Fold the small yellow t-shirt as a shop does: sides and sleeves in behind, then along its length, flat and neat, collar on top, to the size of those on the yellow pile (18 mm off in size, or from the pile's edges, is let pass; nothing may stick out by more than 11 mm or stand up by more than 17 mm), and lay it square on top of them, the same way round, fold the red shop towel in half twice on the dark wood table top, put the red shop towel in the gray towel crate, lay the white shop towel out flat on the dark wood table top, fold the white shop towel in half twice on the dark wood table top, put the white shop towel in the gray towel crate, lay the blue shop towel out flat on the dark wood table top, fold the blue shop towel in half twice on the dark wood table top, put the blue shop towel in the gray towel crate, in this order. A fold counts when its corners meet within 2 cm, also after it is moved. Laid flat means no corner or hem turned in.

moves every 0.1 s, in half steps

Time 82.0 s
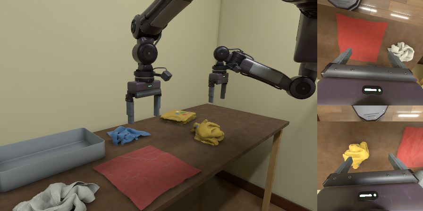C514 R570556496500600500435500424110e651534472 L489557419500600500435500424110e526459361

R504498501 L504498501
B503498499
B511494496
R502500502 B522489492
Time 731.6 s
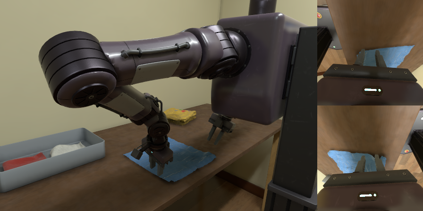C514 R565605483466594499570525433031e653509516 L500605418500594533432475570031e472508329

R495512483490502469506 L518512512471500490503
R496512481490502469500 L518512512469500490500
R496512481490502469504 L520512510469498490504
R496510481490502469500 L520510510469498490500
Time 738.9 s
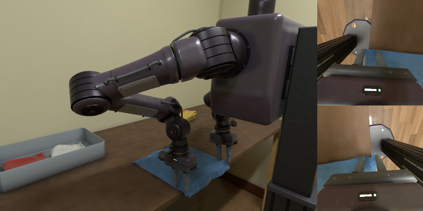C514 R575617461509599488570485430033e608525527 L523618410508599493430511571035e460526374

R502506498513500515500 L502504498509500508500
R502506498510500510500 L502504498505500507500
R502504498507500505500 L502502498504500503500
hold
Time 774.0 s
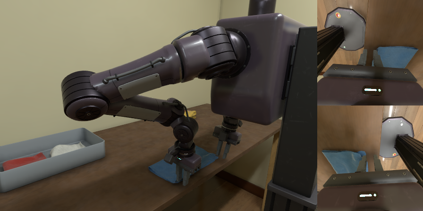C514 R572614465485599497573510433023e628522525 L523614415501599515427490568018e461525363

R506468503494502487500 L499468494487500493500
R507458507496502487500 L495456493489500496506
R507458507498500489500 L493458493491498496500
R505466507498500491500 L495468495493498497500
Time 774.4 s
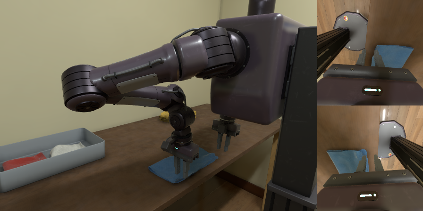C514 R573606467493600494573502432023e623519527 L522605414505600508427499568024e459522368

R502482502 L496482497
hold
hold
hold
hold
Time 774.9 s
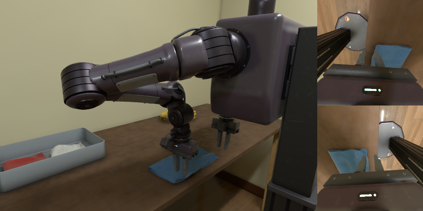C514 R573604468494600494573500432023e622518528 L522604414506600506427500568024e459521368

R496498501500494500500 L498500502498502500497
R489498502500486498496 L495498507498502500495
R483500505501478496500 L489500512496500497500e497484514
R481500504501472494493 L485502515494500497500e495480517
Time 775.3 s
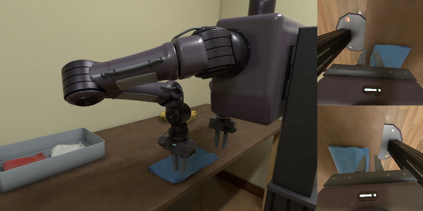C514 R570604469497600493581499442023e618518528 L520604416507600504427502568019e458519370

R480502506501470494500e450490507 L484502517494500497494e497486514
R481502504501470494492e446478508 L487500516494500497493
R483502505501470494500e444474503 L489502512496500499500
R485504505501470494497e449476502 L490504510496500499497e497488516
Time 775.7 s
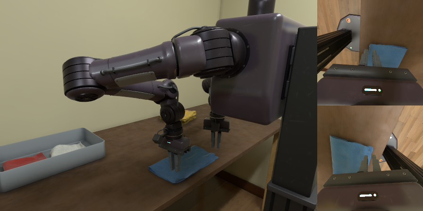C514 R566605470503600494592495462010e607514530 L517605419508600500427506568009e457517373

R487504504501470494500e453482499 L490504508494500497500
R489506504502470492500e453484499 L490504510494500497500
R491506504500470492500e458486496 L495506507494502499500
R493506503499470494497e460486494 L495508505494502499500e499494518
